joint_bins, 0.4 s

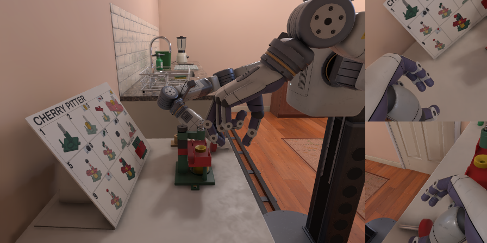R joints 74 -9 -77 33 123 -99 -43, 474 115 70, -69 -16 -70, -22 97 0, 60, tips 15 9 125, 24 84 125, 6 84 125, -10 40 66, -21 39 60. L joints 99 92 -80 99 94 -72 -1, 483 513 230, 1 0 -100, -99 15 -1, 30, tips 15 -24 124, 24 -69 126, 6 -70 125, -10 -40 66, -21 -39 60. Torso joints 634. Camera 571 909 402, 2 -94 -33, -100 -1 -1

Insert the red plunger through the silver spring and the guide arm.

129 124 127 120 128 125 124 159 128 128 128 128 128 128 128 128 128 128 128 128 128 128 128 127 130 130 117 134 125 112 80 128 128 128 128 128 128 128 128 128 128 128 128 128 128 128 128
